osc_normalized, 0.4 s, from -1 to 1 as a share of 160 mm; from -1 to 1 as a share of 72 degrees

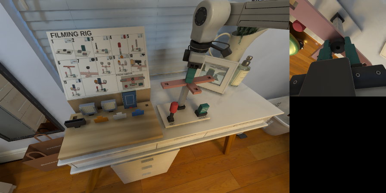R 945 31 972, 0 -1 -100, 96 -28 0, 30. Base. Head 4 44. Camera 524 200 1254, 71 5 -70, 7 -100 0

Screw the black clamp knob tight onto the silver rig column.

[0.000, 0.000, 0.000, 0.000, 0.000, 0.000, 0.05, 0.000, 0.000, 0.000, 0.000, 0.000]
